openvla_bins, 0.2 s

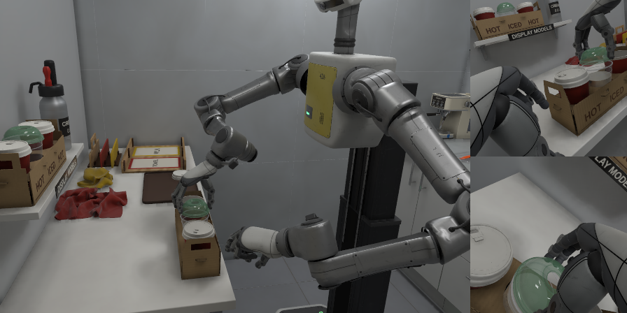R -123 157 1145, -2 95 32, -98 5 -21, 73, tips 11 7 134, 26 95 135, 7 97 136, -11 91 131. L 24 255 955, -29 66 70, 91 42 -2, 47, tips 12 -8 134, 16 -94 136, 6 -47 81, -11 -36 72. Base. Camera 1505, 2 -95 -31

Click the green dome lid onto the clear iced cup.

128 130 128 128 127 129 144 128 129 128 128 128 128 128 128 128 128 128 128 128 128 128 128 128 128 115 128 128 128 128 128 128 128 128 128 128 128 128 128 128 128
